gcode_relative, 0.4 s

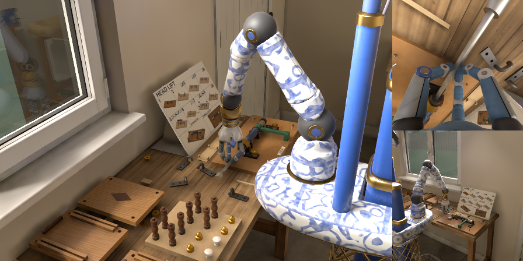R 380 -68 52, 1 4 -100, 100 -1 1, 4, tips 0 -17 146, 6 4 143, -4 5 145. Base. Camera -153 1141 893, 43 -77 -47, -88 -46 -5

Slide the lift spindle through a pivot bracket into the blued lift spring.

G91 G1 X0.2 Y-37.5 Z0.3 A0.0 B0.0 C0.0 S21.4
